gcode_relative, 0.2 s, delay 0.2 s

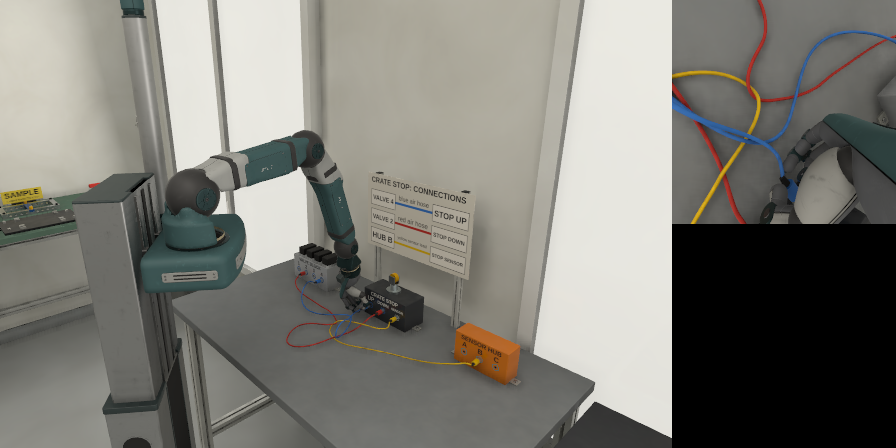R 487 322 852, 56 -31 -77, -45 66 -60, 8, tips 17 30 106, 18 63 108, 7 44 69. Base. Camera 276 -1020 1625, 9 94 -33, 100 -10 -1

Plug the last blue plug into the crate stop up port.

G91 G1 X0.0 Y0.0 Z0.0 A0.0 B0.0 C0.0 S0.0
M100 (index) 0.7 -3.3 0.4
